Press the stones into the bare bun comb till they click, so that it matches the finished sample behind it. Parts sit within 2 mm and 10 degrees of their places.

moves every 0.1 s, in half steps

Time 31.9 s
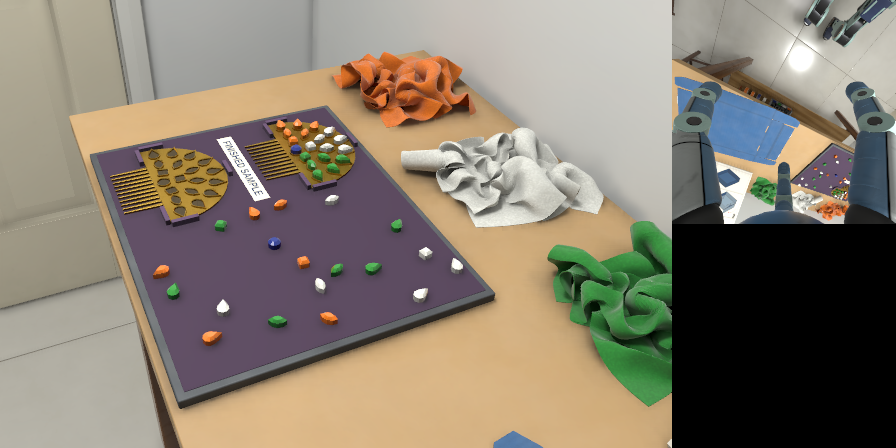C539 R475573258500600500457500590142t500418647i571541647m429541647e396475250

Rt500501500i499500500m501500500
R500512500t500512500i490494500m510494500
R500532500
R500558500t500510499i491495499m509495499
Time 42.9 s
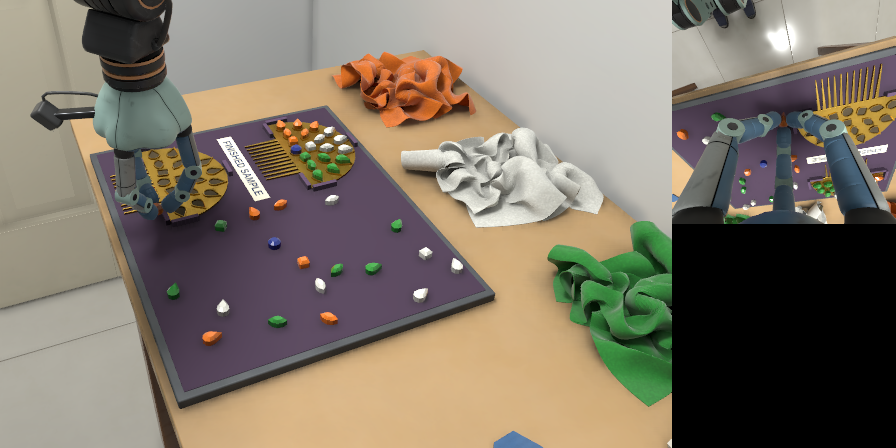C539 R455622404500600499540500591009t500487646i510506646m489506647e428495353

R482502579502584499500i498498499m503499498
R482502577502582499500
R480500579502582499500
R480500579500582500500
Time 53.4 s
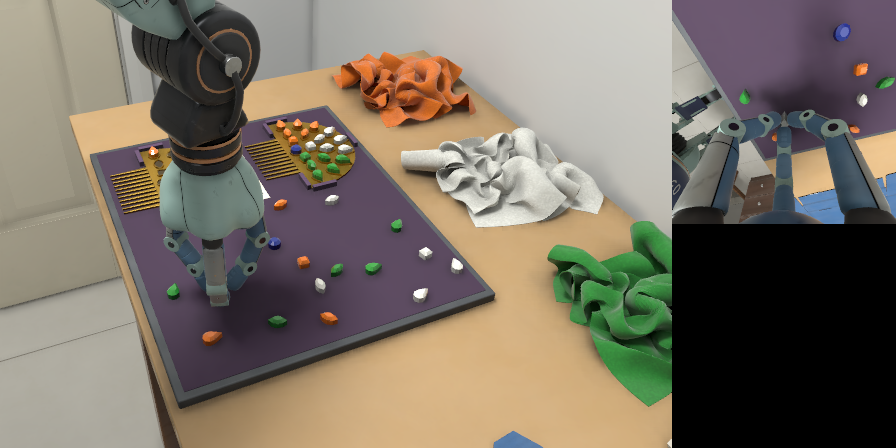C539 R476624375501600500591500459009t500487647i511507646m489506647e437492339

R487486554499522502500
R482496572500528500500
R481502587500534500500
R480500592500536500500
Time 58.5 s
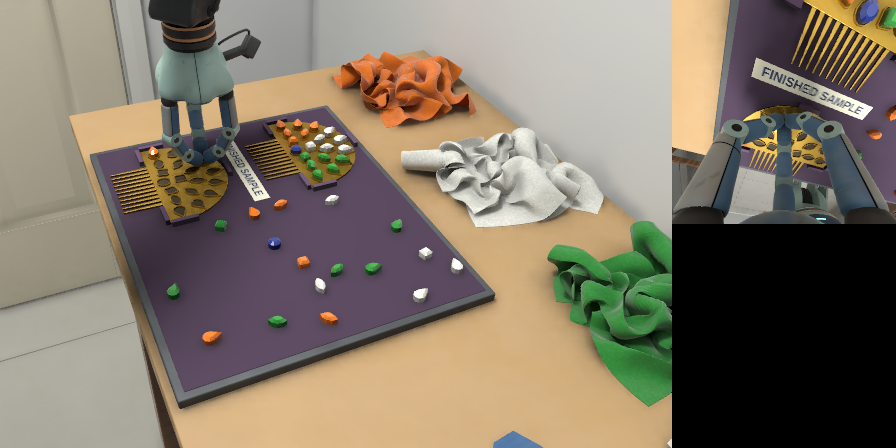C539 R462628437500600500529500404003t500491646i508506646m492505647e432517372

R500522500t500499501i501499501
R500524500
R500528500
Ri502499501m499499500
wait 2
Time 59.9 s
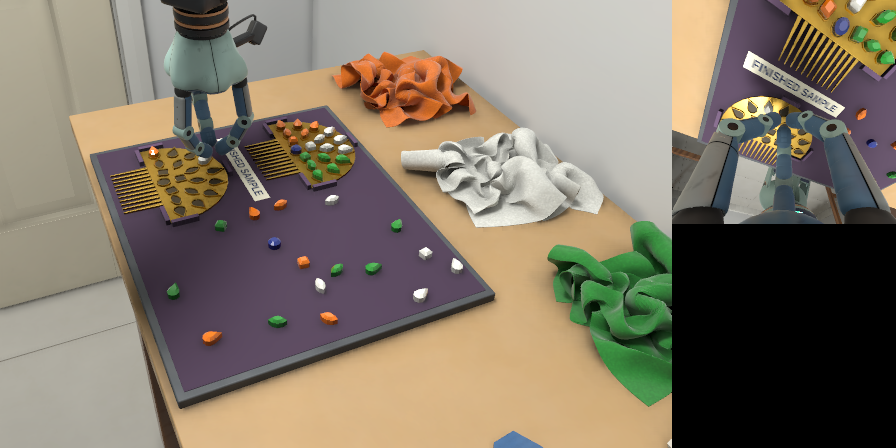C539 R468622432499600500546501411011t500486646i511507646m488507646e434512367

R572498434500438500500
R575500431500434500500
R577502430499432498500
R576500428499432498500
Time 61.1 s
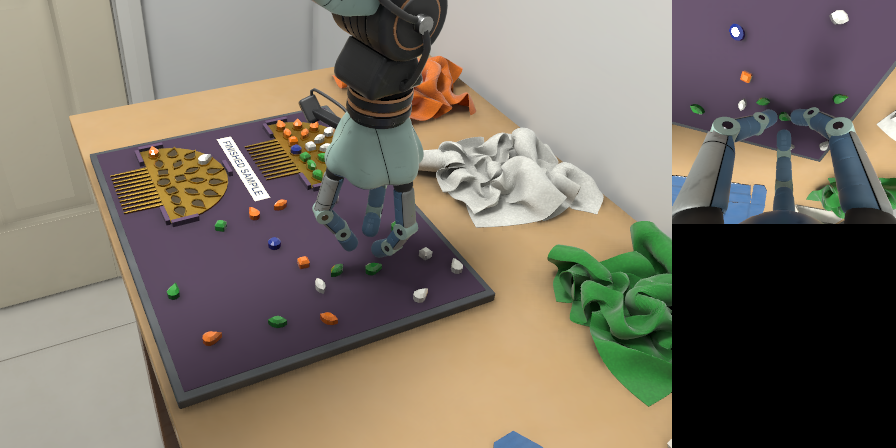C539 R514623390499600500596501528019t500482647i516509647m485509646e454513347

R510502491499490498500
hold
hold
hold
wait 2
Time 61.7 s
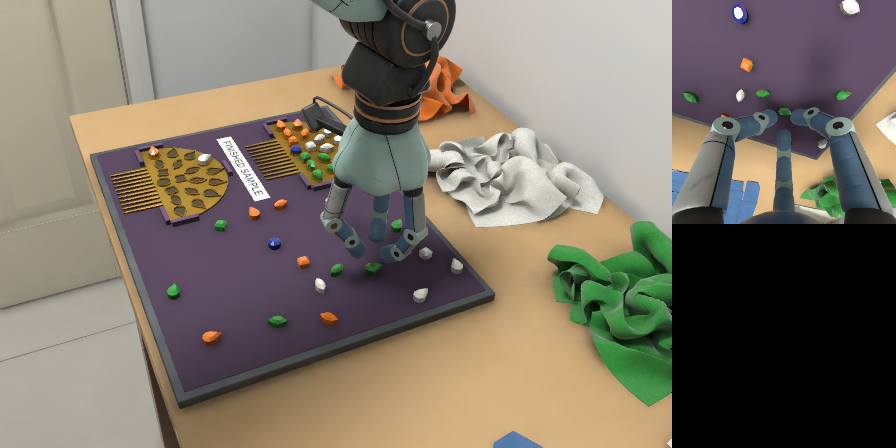C539 R515623389500600500595500532019t500482647i516509647m485509646e455514346

hold
R498514501500496500500t500502499i497499499m503499499
R498526499500494500500
R498530499m502499499
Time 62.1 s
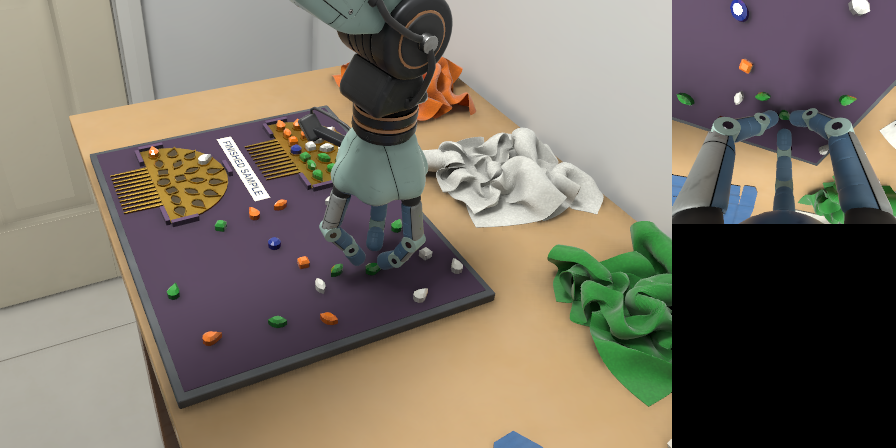C539 R515626388500600500594500535015t500484646i514508646m487508646e456515347

R500526500500498500500t500501500
R500518500
R500510500
Rt500499501i501500501m498501501
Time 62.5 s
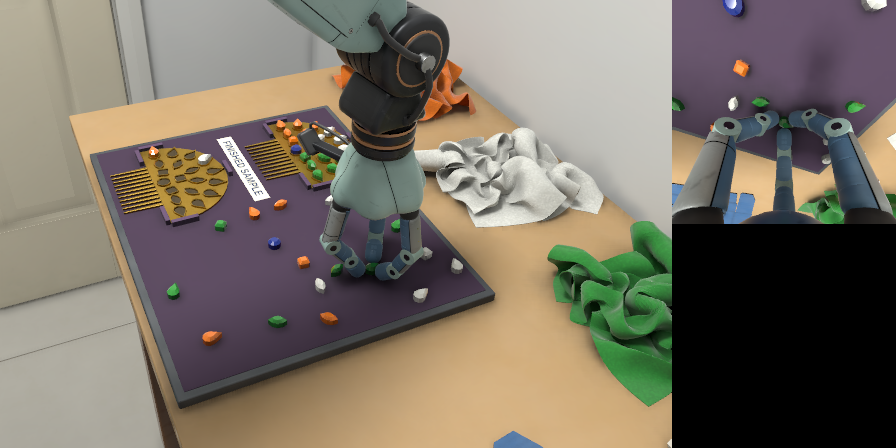C539 R515630388500600500594500535014t500485646i513508646m487508645e457517348

R500502500
Rt500504501i497498501m502499501
Rt500505500
Rt500506500i495497500m504498500
Rt500506500i495497500m504497500
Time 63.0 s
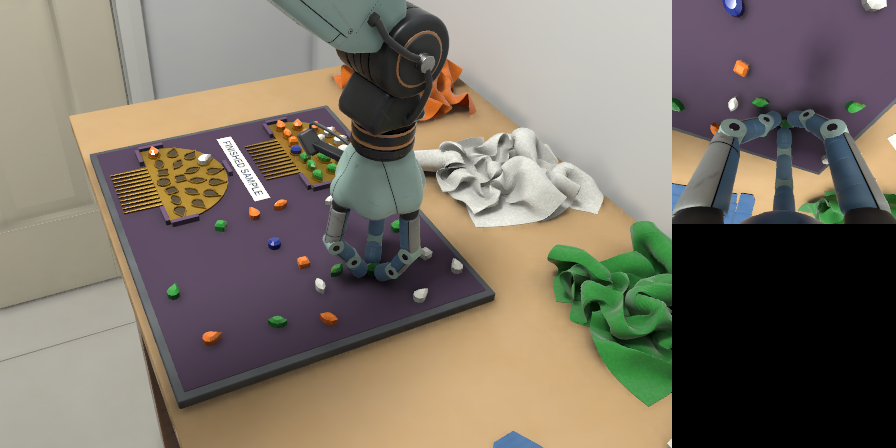C539 R515630389500600500594500535010t500488647i511506647m488507647e457517348

Rt500502498i497498498m502498498
Rt500502498i496498498m503498498
hold
Ri497499498
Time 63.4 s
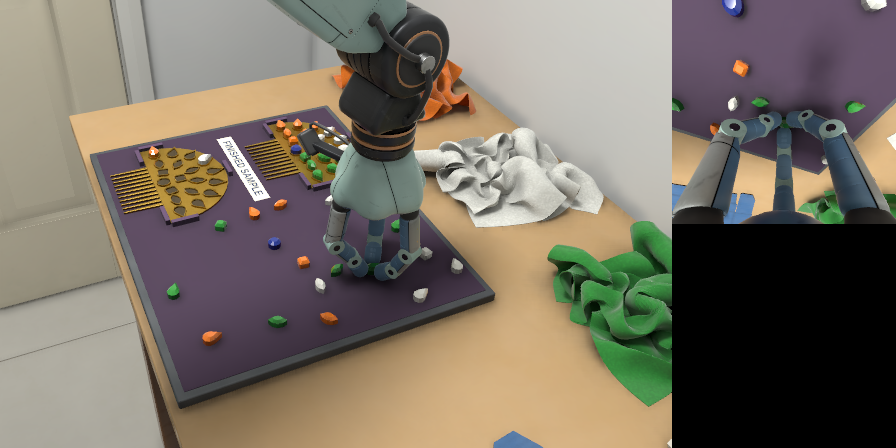C539 R515630389500600500594500535009t500488647i511506647m488507646e457517348

hold
hold
hold
R500494500
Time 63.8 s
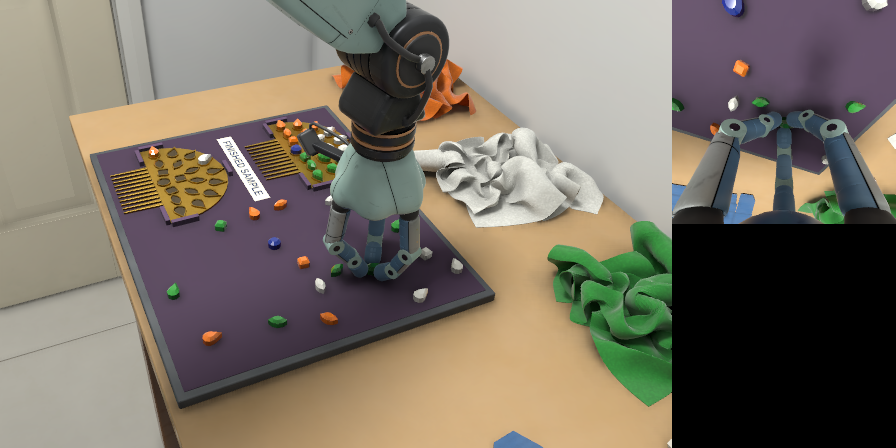C539 R515630388500600500594500535009t500488647i511506647m488507646e457517348

R500486500
R496476501500504500500
R491470505500510500500
R480472510500520500500
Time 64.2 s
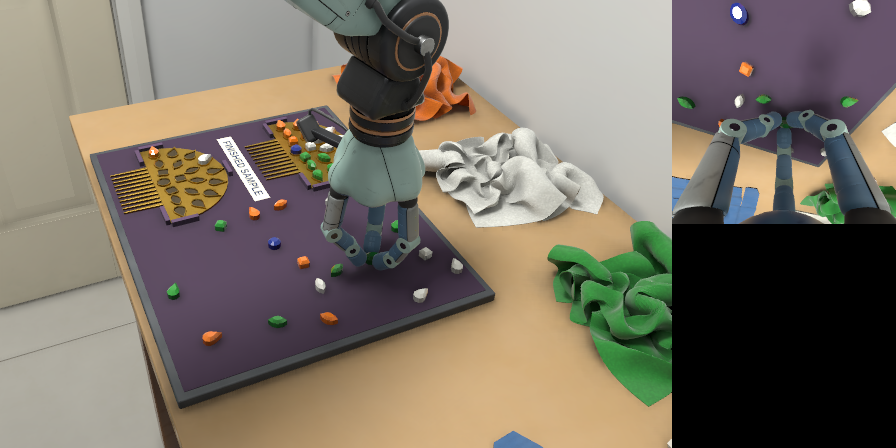C539 R514625389500600500595500532009t500488647i511506647m488507646e455514347

R465476515500528500500
R444486523500540500500
R426494531501554502500
R411500536499564502500
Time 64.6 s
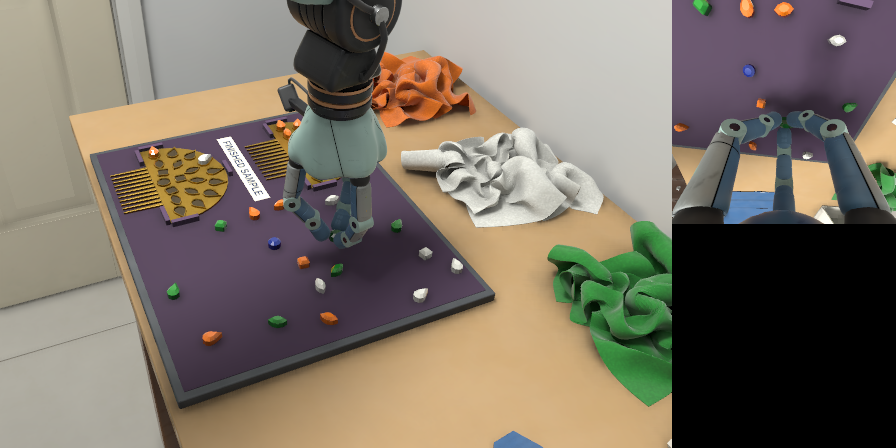C539 R502622394500600500600500502009t500488647i511506647m488507646e449508348

R405500539498568501500
R404500542500572500500
R403500540501572502500
R405498539501570502500
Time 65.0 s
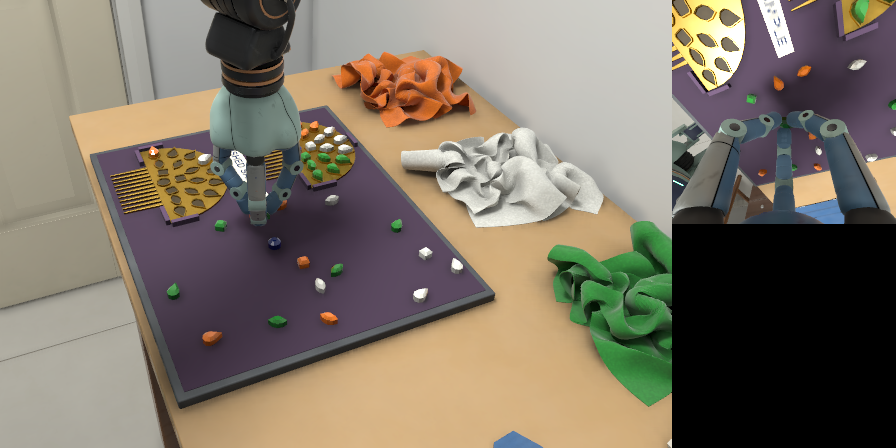C539 R483622402500600500590500457009t500488647i511506647m488507646e439502353

R407500539500568500500
R416508534500562500500
R431518527501552502500
R451520519501536502500
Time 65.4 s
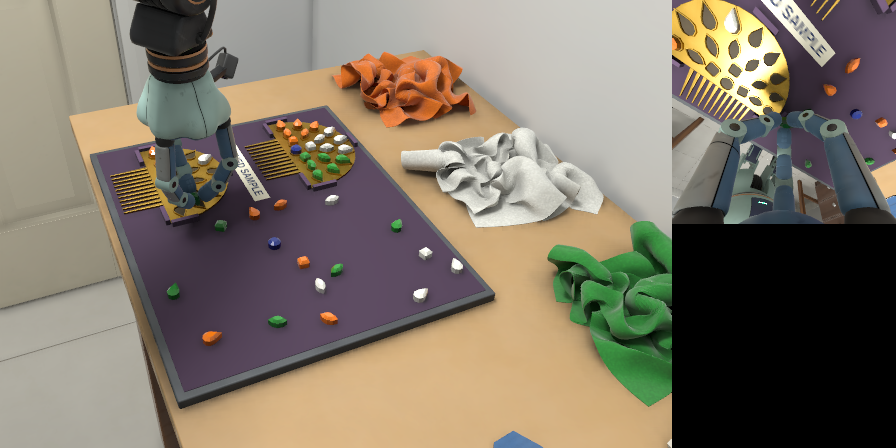C539 R464623410500600500559500420009t500488647i511506647m488507646e432500357

R472516513500522500500
R487510506
hold
R502500499501500502500
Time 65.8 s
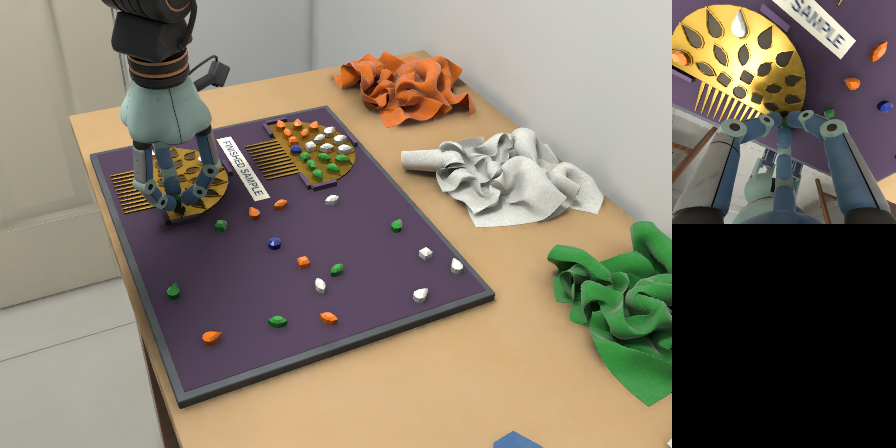C539 R459626412500600500547500412009t500488647i511506647m488507646e431501359

hold
R500500500
hold
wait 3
R501506502
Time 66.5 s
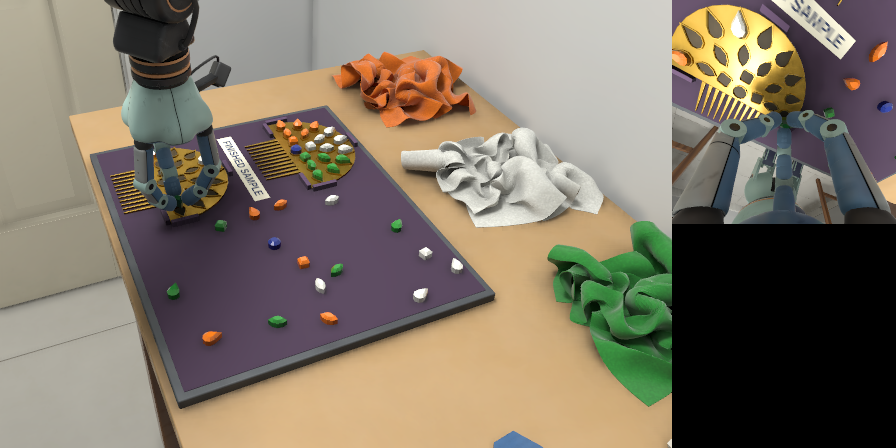C539 R459626412499600500547500412009t500488647i511506647m488507646e431501359

R502510501
R502510501
R500508500
R500506500
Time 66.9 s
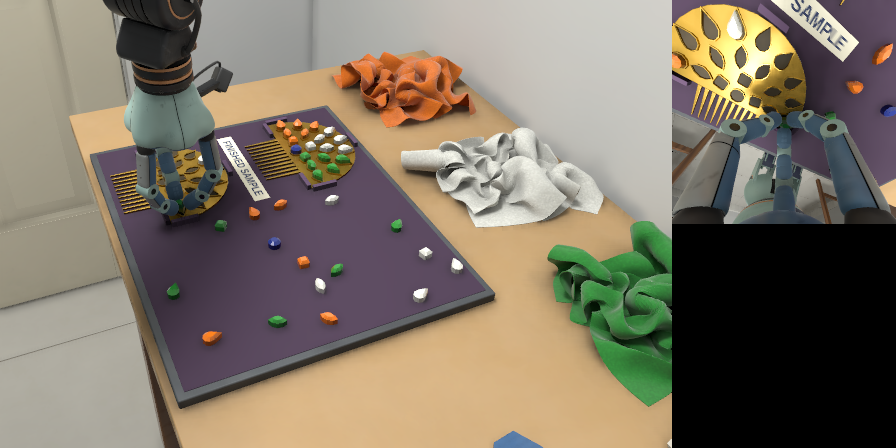C539 R459628412499600500547500412009t500488647i511506647m488507646e432502360

R500506500t500502499i498499499
Rt500501500i499500500m501500500
Rt500499500i501501500m499501500
Rt500497500i502501500m497501500
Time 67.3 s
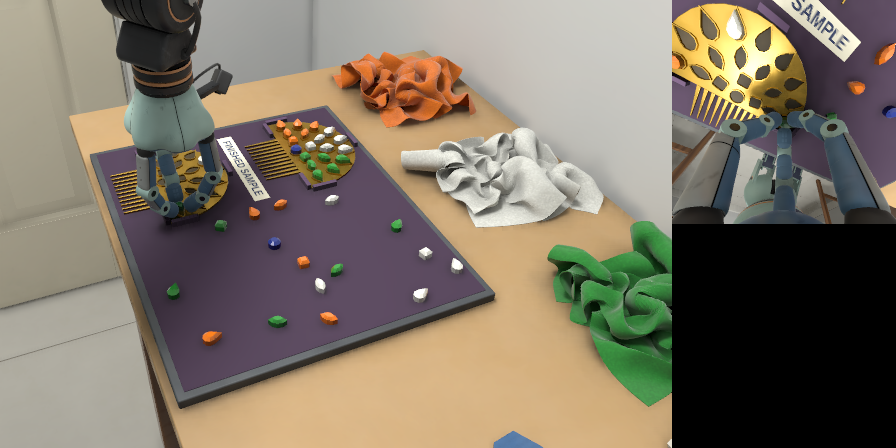C539 R459629412499600500547500412010t500488646i511507647m488507647e432503360

R500502500499500498500
Rm498501500
hold
Rt500498501m498501501
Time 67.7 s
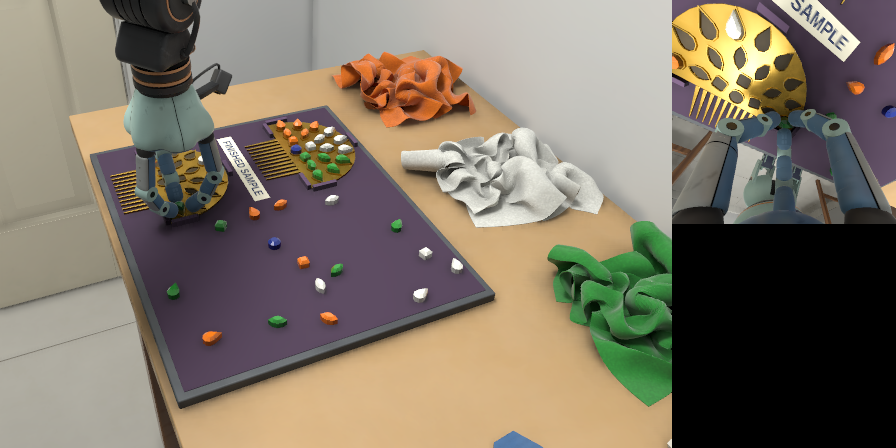C539 R459629412500600500547500412013t500487646i513507647m487508646e432503360

hold
hold
R500492500t500497501m497501501
R500484500t500503501i495497500m502498501
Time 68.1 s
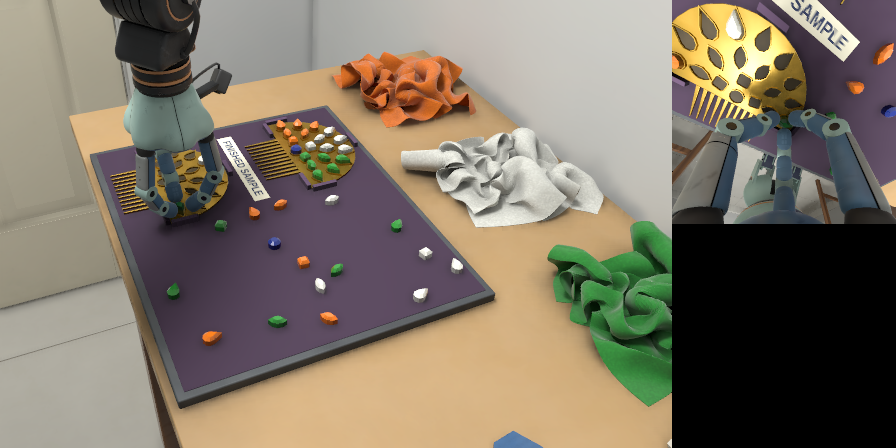C539 R459628412500600500547500412015t500485647i513507647m486508646e431502360

R500486500t500505500m504498500
R499494498t500506500m505497500
Rt500506500i495497500m505497500
Rt500501500i500500499m502499500
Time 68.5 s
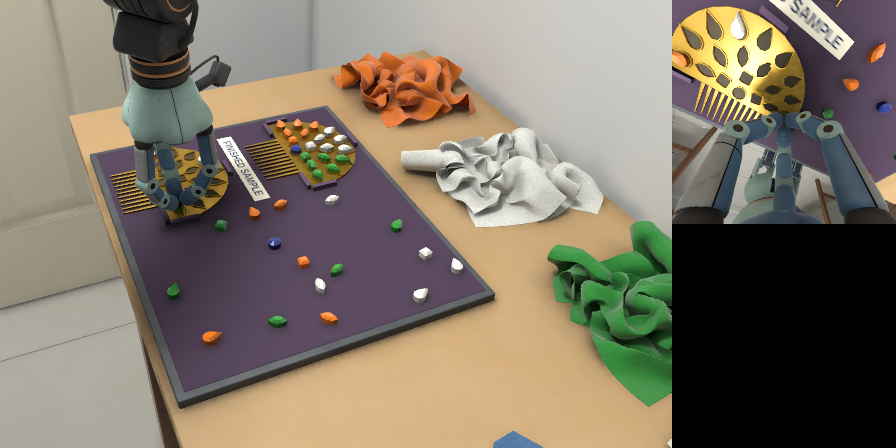C539 R459626412500600500547500412004t500491647i508505647m490506647e431501359

R500502500i501500500
R500506500
R500510500
R500514500
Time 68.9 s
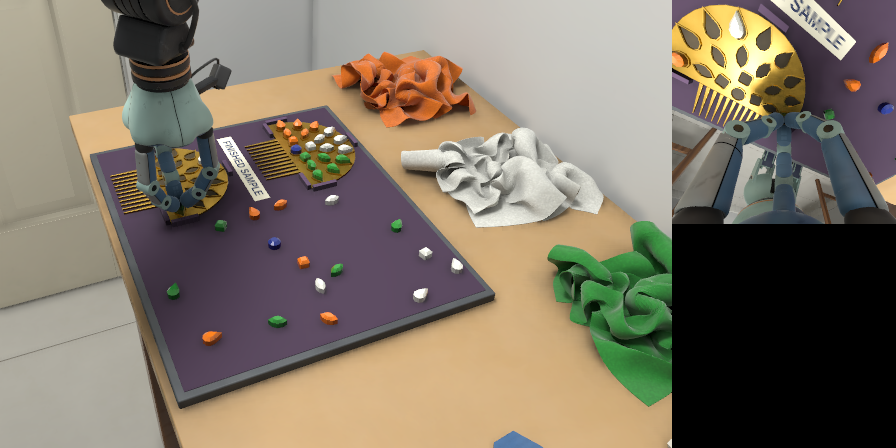C539 R459627412500600500547500412003t500491647i509505647m491505647e431502359

R500516500
R500518500t500499500
R500520500
R500522500m501500500
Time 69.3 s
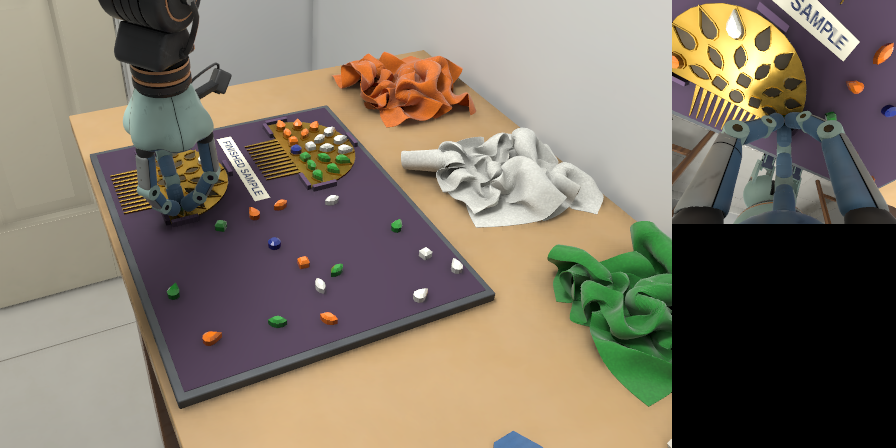C539 R459629412500600500547500412003t500491646i508505646m491505646e432503360

R500524500
R500526500m501499501
Rt500498501
R499526498t500501499i496498498m503498498
Rt500504498i493496496m506496496
hold
R500522500
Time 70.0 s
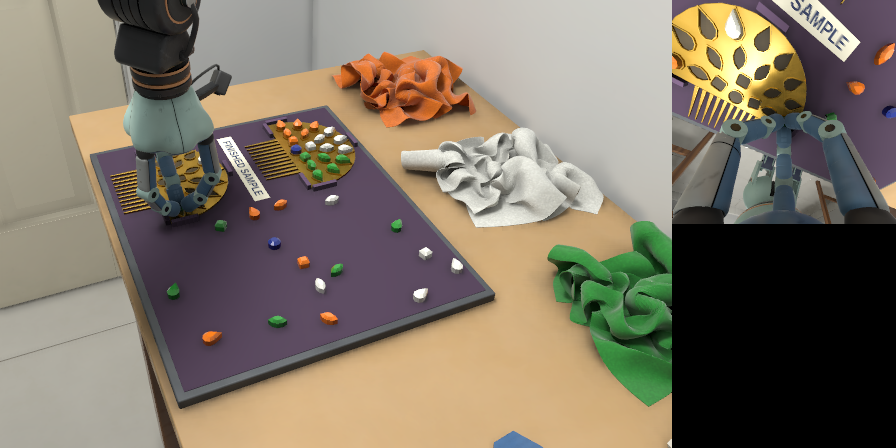C539 R459629412500600501547500412003t500491645i508505645m491505645e432503360

R500504500m506496498
R499486498
R500476500
R502470501t500501500i497498499m503499499
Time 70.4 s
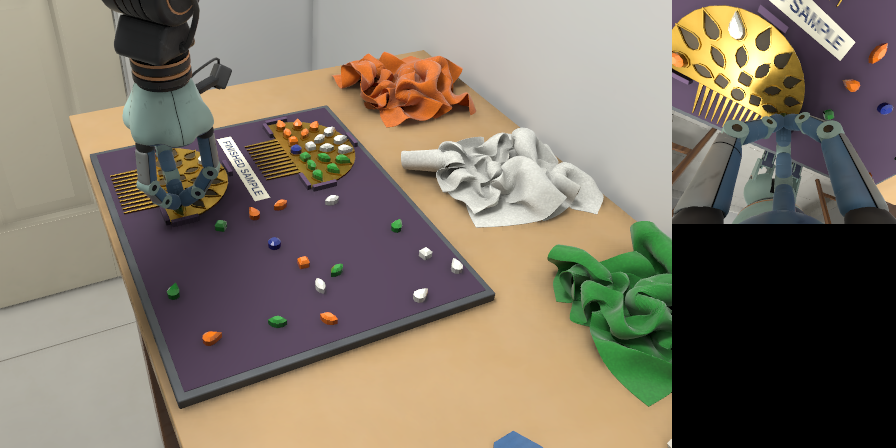C539 R459626412500600500547500412000t500492645i506504645m493504645e431501359

R520474502t500498501i501501501m499501501
R544480505500498500500t500491501i508505501m492505501
R574490509500494500500t500491501i508505501
R593498511500492500500i507504501m494504501
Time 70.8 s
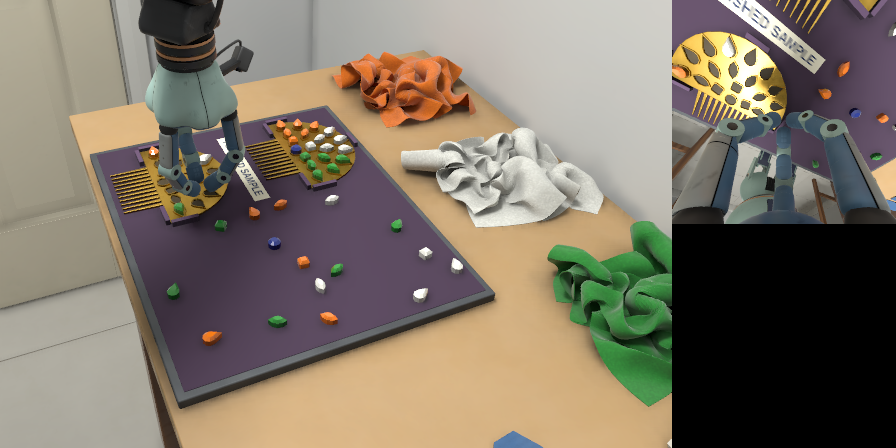C539 R468622413500600500549500413012t500485646i512507646m488507646e434502358

R597502510500494500500m497502501
R586502509500494500500t500499500
R561502507t500499500
R537502503
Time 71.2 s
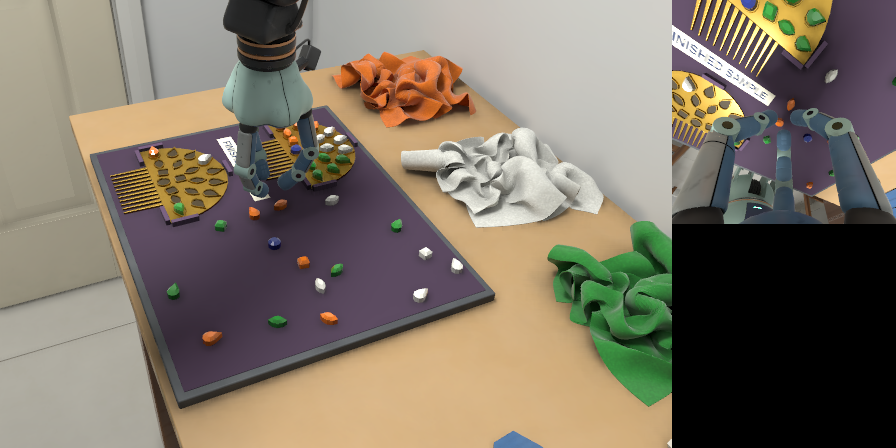C539 R486622415499600500553500415019t500482646i515509647m485509647e442511359

R518502503501498498500i501500500
hold
R500500500500500500500
hold
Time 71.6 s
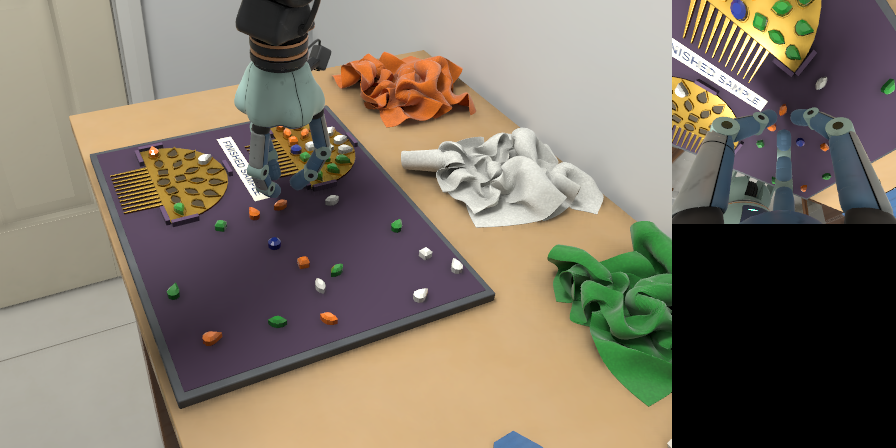C539 R489622415500600500554500416019t500482646i515509647m485509647e443512359

hold
hold
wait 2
R498516501500502500500t500502500i497498499m503498499
R498530499500504500500
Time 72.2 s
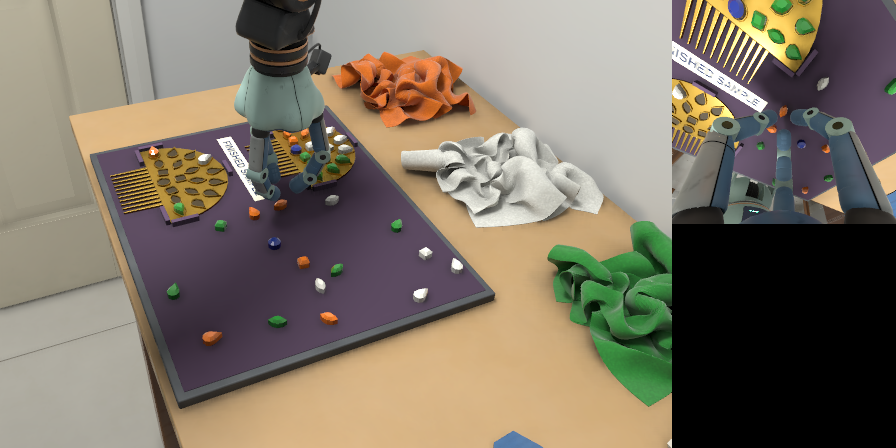C539 R489624415500600500553500415019t500482646i515509646m485508647e443513359

R499532498t500502499i497499499
R500526500t500500501i500501500m499501500
R500518500t500500501i501501501
R500512500
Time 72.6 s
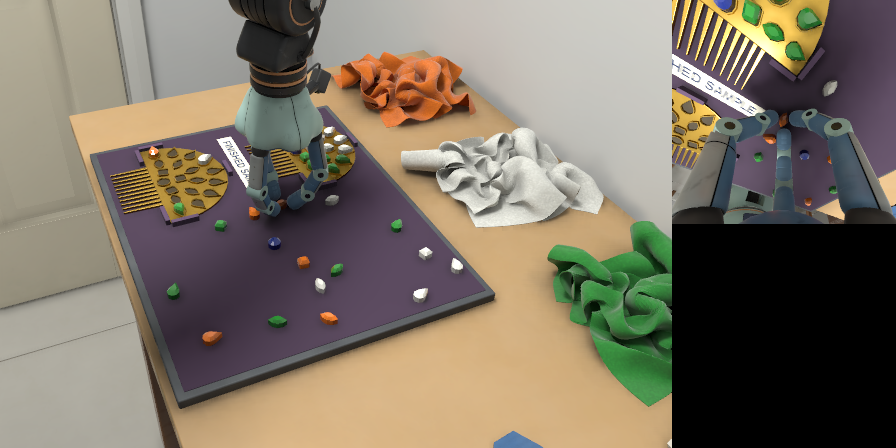C539 R488629415500600500552500415016t500484647i513508646m486508646e444515361

hold
Rt500500499
Rt500506500i495497500m503498501
hold
Rt500505500m504498500
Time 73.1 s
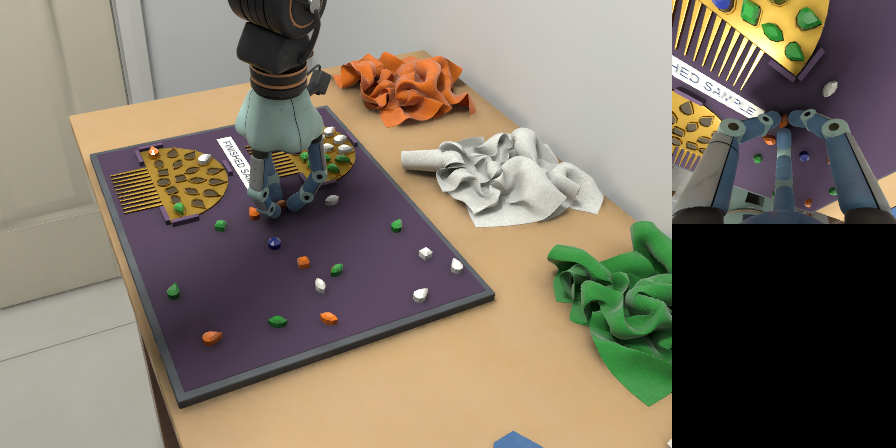C539 R489630415500600500552500415011t500488647i512507647m487507647e445516361

Rt500501499i499499499m505497499
Rt500504498i496497498m504498498
hold
Rm502498498
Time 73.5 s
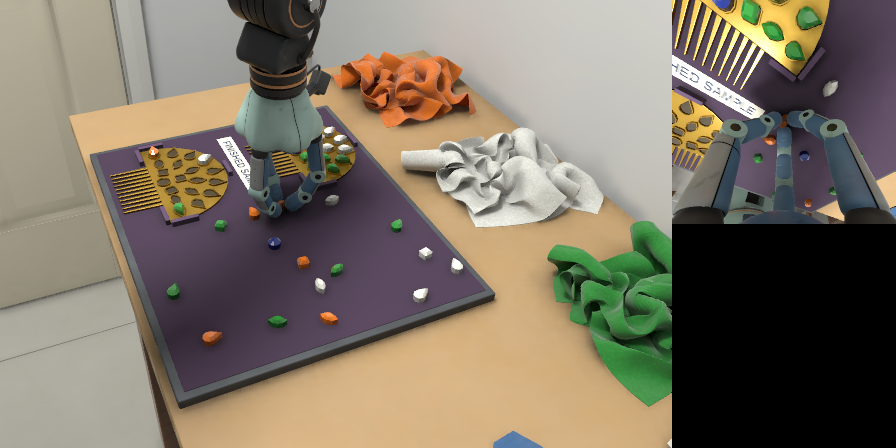C539 R488630415500600500552500415009t500489647i511506647m489507647e445516361

Ri496498498
hold
hold
R500494500
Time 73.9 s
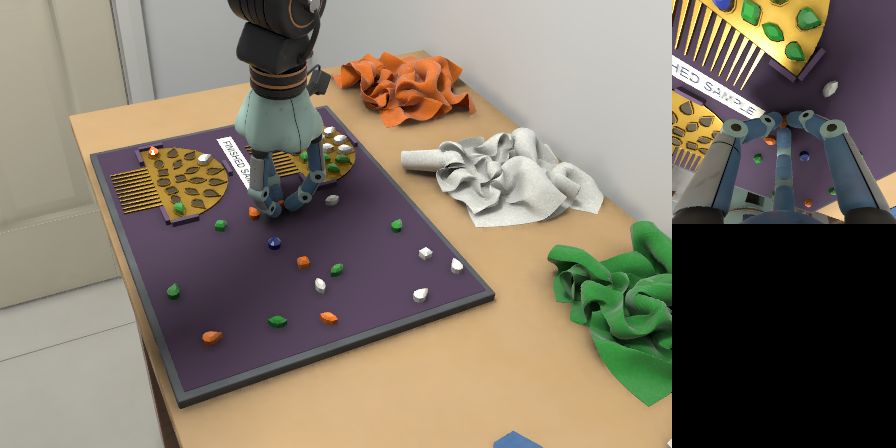C539 R488630415500600500552500415009t500489647i511507647m488507647e445516361

R500486500
R497478503500496500500
R491472505500490500500
R480472510500482500500
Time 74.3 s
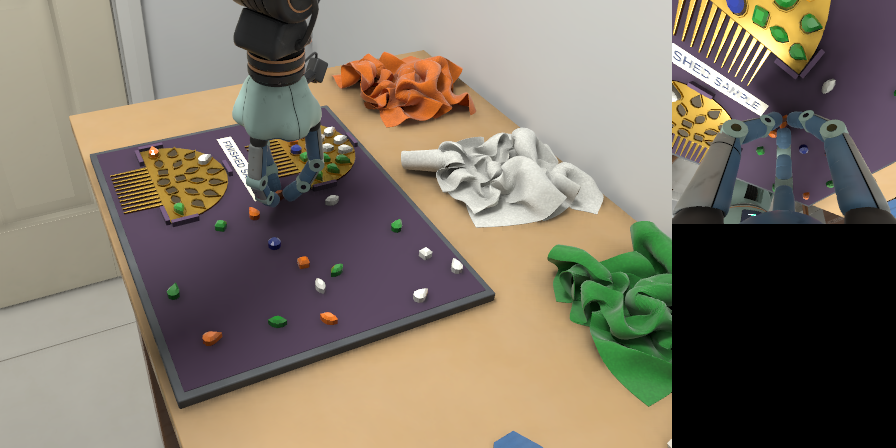C539 R488626416500600500555500416009t500489647i511507647m488507647e443513360

R469474516500472500500
R451486525500454500500
R435496533500440500500
R422500541500430500500
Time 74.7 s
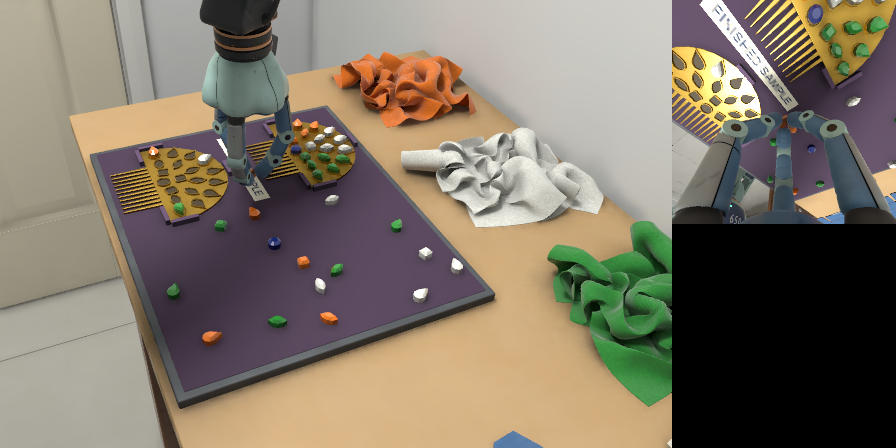C539 R477622421500600500579500439009t500489647i511507647m488507647e438509362

R417500542501426502500i497496499m504499499
R415500543501424502500
R418502540500426500500
R426510537500432500500
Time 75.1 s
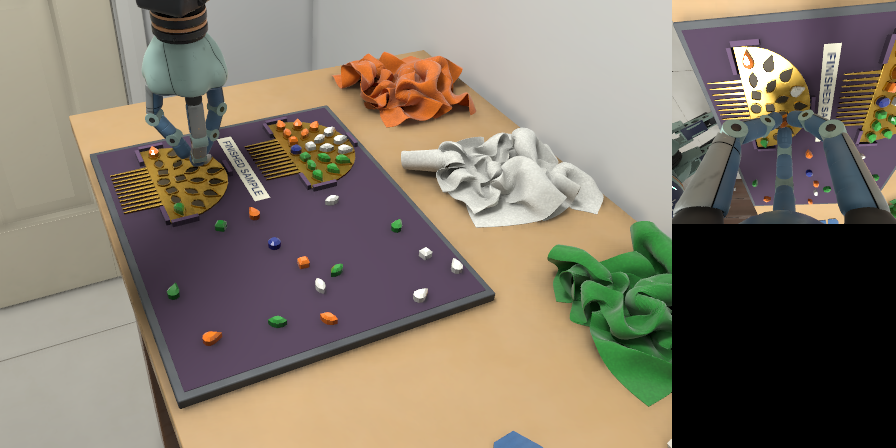C539 R459622430500600500600500491009t500489647i511506648m489508647e429508367

R437518532501442502500
R458520521501462502500
R476516511500478500500i496498497m502497498
R489508505500490500500
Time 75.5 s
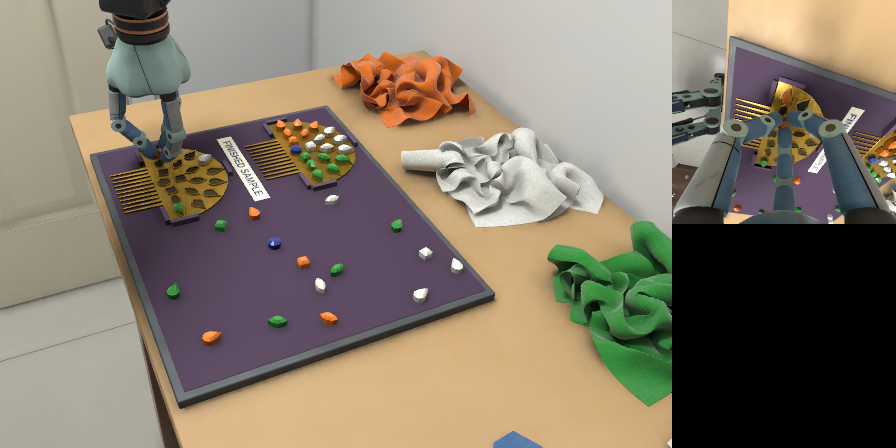C539 R449626435500600500597500523009t500489647i511506647m489507647e425510371

hold
hold
hold
R500502500
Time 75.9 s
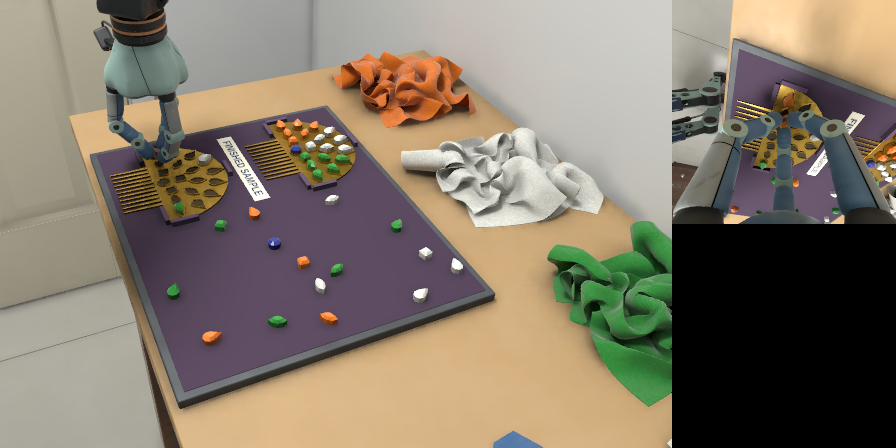C539 R448626435500600500597500524009t500489647i510507647m488507647e425510371

hold
R500500500
hold
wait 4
R500506500
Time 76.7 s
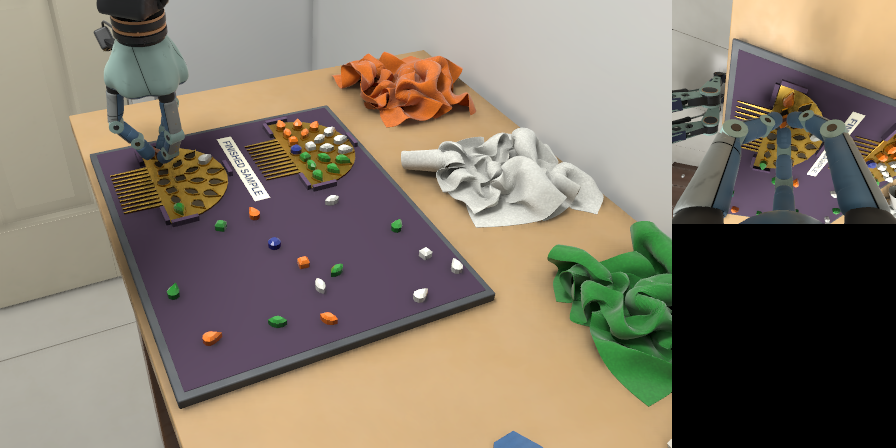C539 R448626435500600500597500524009t500489647i510507647m488507647e425510371

R500510500i497496498m502499499
R500510500
R500508500
R500506500
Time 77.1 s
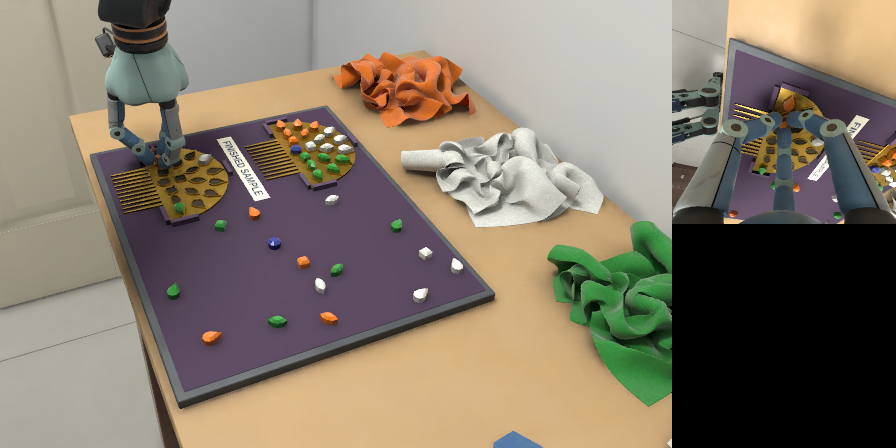C539 R448629435500600500597500524009t500489647i511506647m488507647e426512372

R500504500t500502499i498498499
Rt500501500i499499500m501500500
Rt500499500i501501500m499501500
Rt500497500i503502500m497502500
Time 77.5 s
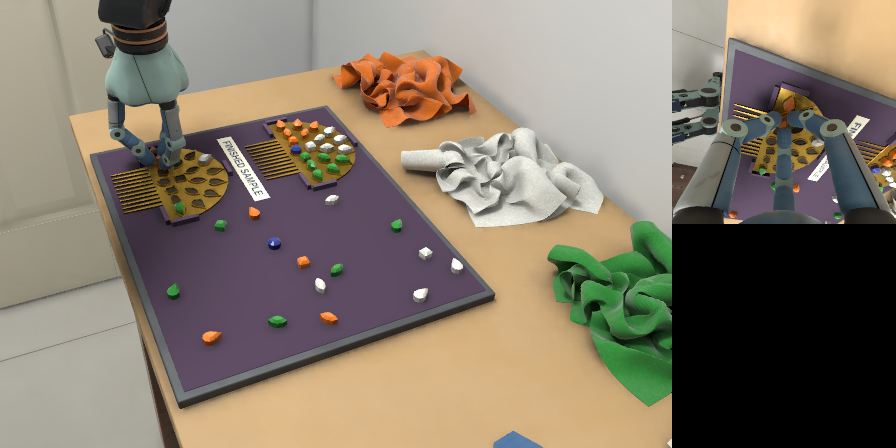C539 R448629435500600500597500524011t500488647i512507647m488507646e426512372

hold
R500502500
hold
Rm497502502
hold
Ri499499500m496502502
hold
R500500500
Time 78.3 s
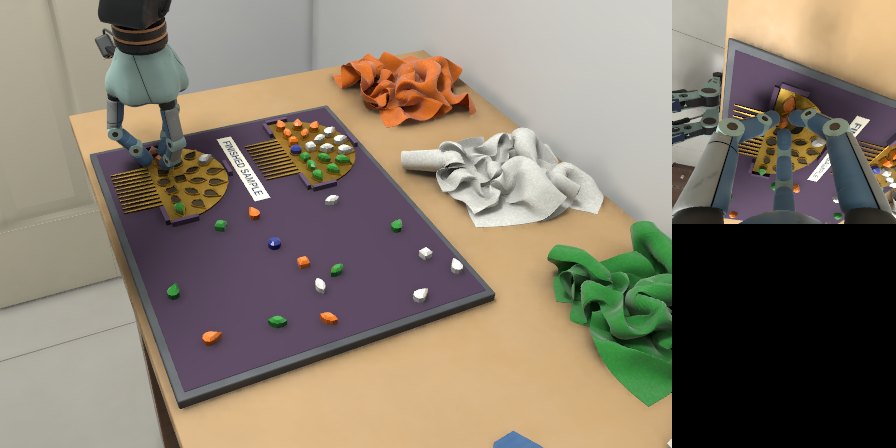C539 R448629435500600500597500524014t500485647i513508647m487508646e426512372

R500492500m496503502
R500486500t500506499i495497499m502499501
R502488499i495497500m505497500
R502494499t500506500i495497500m506496499
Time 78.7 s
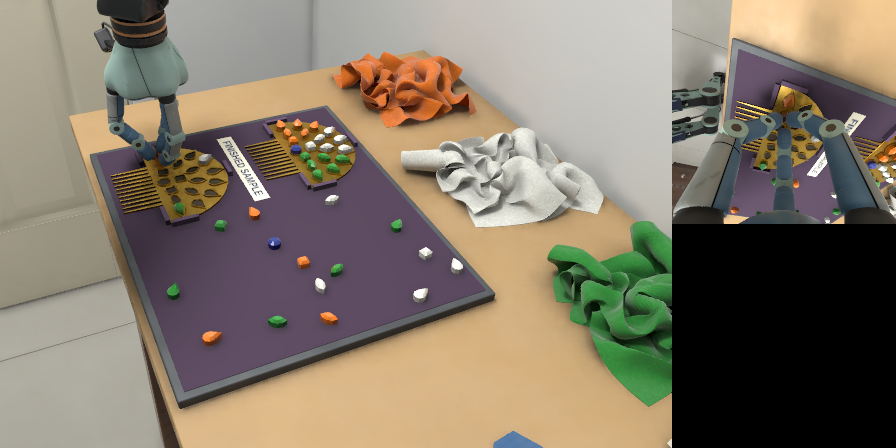C539 R448627435500600500597500524007t500491646i509505647m487508647e425511371

R502498499t500505500i496498500m506496499
Rt500499500i500500499m503498499
R500502500
R500506500i501500500
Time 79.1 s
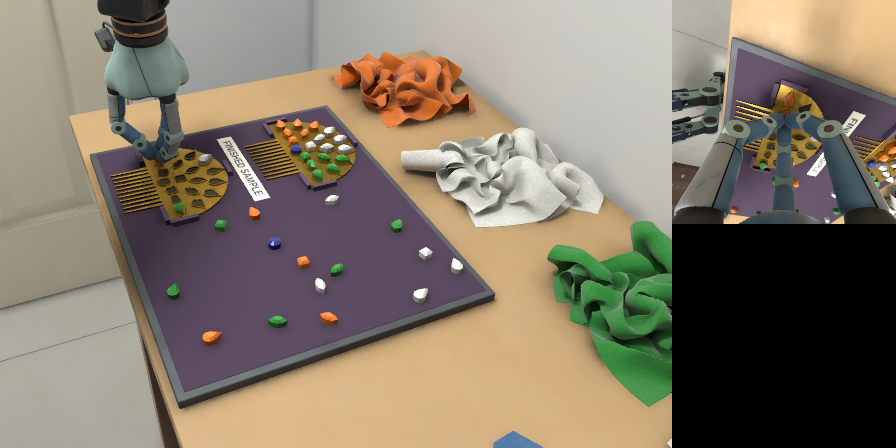C539 R449627435500600500597500524003t500491647i508505646m491505646e425511371

R500510500
R500514500
R500514500
R499518498
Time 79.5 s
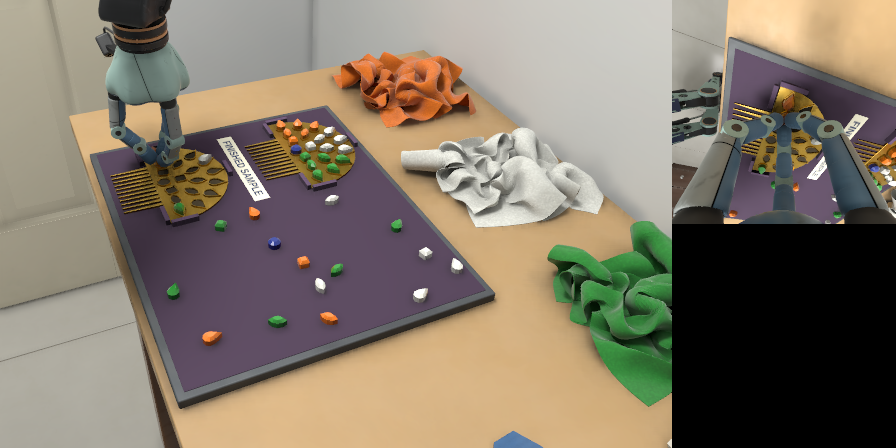C539 R449628435500600500597500524004t500490646i508505646m491505646e426512371

R499520498
R499522498m500500501
R500526500i499499500m500499500
R500528500t500504498i494496497m505497497
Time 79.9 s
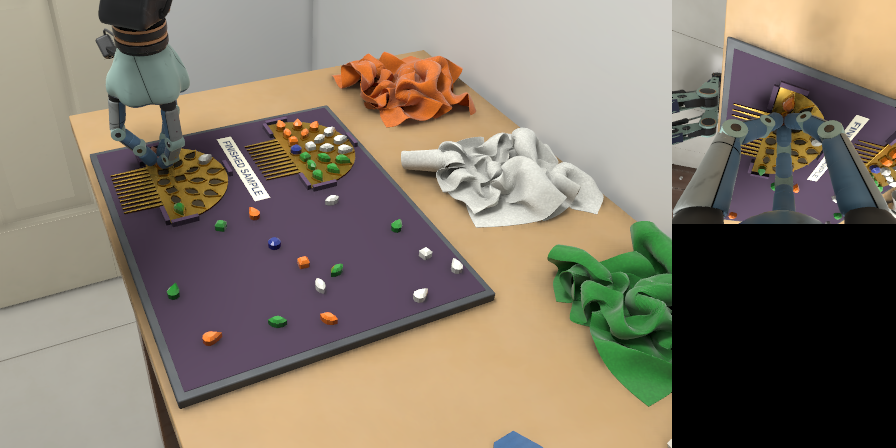C539 R449629435500600501597500524004t500490646i508505646m491505646e426512372

R499528498t500505498m506497497
hold
hold
R499506498
R499488498
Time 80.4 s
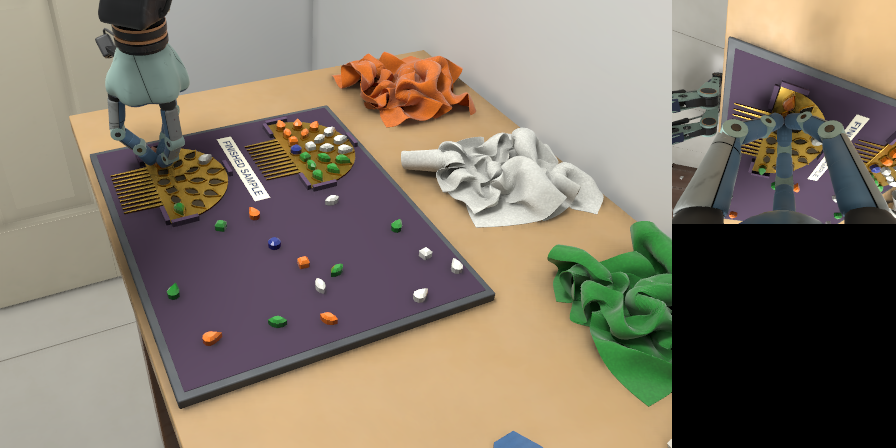C539 R449628435500600500597500524002t500491646i508505646m493505645e426512371

R500478500
R501470498t500503498i496497497m503497498
R512474490500504500500t500501499i499499499m501499499
R525480480500506500500t500498500i501501500m499501500
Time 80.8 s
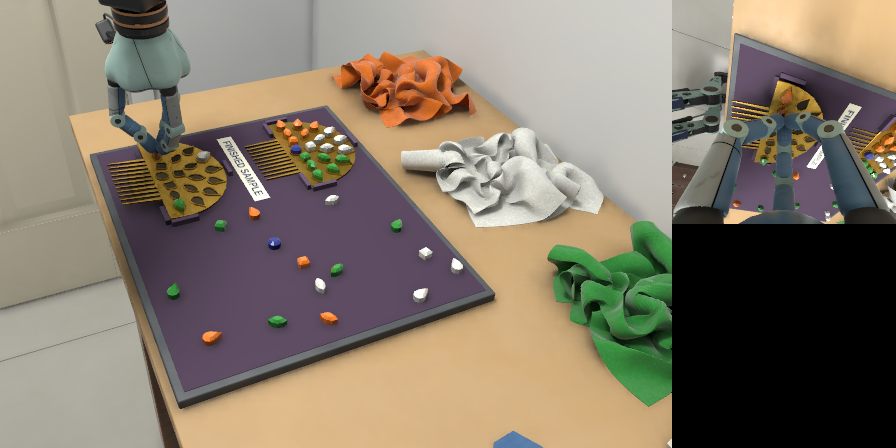C539 R450623434500600500597500522001t500492645i507504646m493504645e425509369

R544488466500510500500t500494501i505503501m495503501
R557496453500514500500t500492501i507504501m493504501
R565500447500516500500t500493501i507504501m493503501
R570500443500516500500
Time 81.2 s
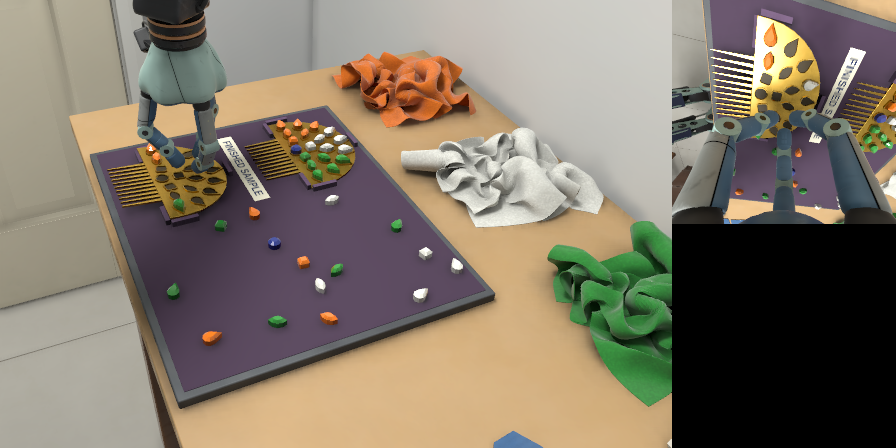C539 R463622423500600500599500512017t500483646i514508647m486508646e431506363

R572500440500516500500
R572500440498516501500i501500500m499501500
R572500440498518499500
R572500440499518498500
